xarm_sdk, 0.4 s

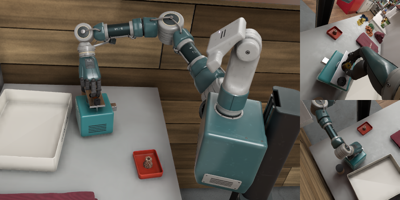R 520 -255 170, -1 0 -100, -49 87 0, 16, tips 14 27 124, 24 59 126, 6 57 124, -10 42 56, -22 42 51. Base. Camera 183 781 953, 9 -80 -59, -98 -19 11
arm.set_servo_cartesian([519.6, -254.8, 170.1, 179.8, -0.7, -150.6])
arm.set_gripper_position(144)
arm.move_thumb(13.8, 26.9, 123.6)
arm.move_index(24.3, 58.8, 125.7)
arm.move_middle(5.7, 57.4, 124.5)
arm.move_ring(-9.9, 42.4, 56.0)
arm.move_little(-22.1, 41.7, 50.6)
base.move(0.0, 0.0, 0.0)

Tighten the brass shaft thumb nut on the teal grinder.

arm.set_servo_cartesian([522.0, -255.6, 171.7, 179.3, -0.7, -191.8])
arm.set_gripper_position(169)
arm.move_thumb(13.7, 24.8, 123.6)
arm.move_index(24.4, 59.9, 125.6)
arm.move_middle(5.7, 58.5, 124.5)
arm.move_ring(-9.4, 41.9, 56.6)
arm.move_little(-21.8, 41.7, 50.5)
base.move(0.0, 0.1, 0.0)
